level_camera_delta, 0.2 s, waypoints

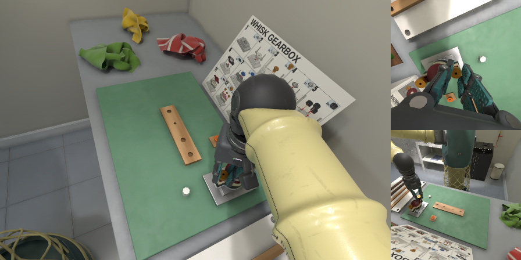R 121 423 198, 0 100 0, -97 0 22, 20. Base. Camera 1361, 10 80 60, 99 -12 0

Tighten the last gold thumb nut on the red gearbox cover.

R500500500501569501493 B500500500
